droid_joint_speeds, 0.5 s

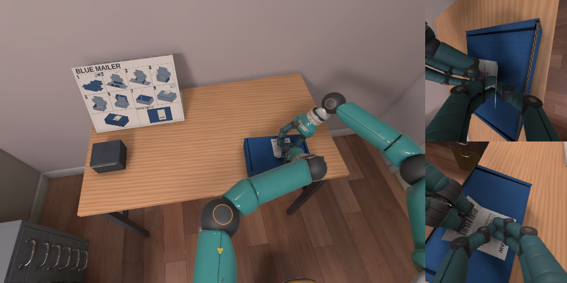R joints 78 63 -52 67 114 -77 7, 600 -244 96, 4 59 -81, 99 10 13, 0, tips 0 -7 145, 12 3 146, -12 1 144. L joints 113 5 -83 68 59 -70 78, 537 -227 102, 55 -18 -82, -78 24 -57, 0, tips 0 7 145, 12 -7 145, -12 -7 146. Torso joints 435. Base. Camera 246 139 880, 50 -14 -85, -34 -94 -5

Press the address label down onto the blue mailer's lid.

[0.00, 0.00, 0.00, 0.01, 0.00, 0.00, 0.00, 1.00, 0.000, 0.000, 0.000, 0.000, 0.000, 0.000, 0.000, 0.000, 0.000, 0.00, 0.02, 0.00, 0.05, -0.01, -0.02, 0.03, 0.99, 0.000, 0.025, 0.009, 0.000, -0.020, 0.006, 0.000, -0.020, 0.006, 0.000, 0.000, 0.000, 0.000]
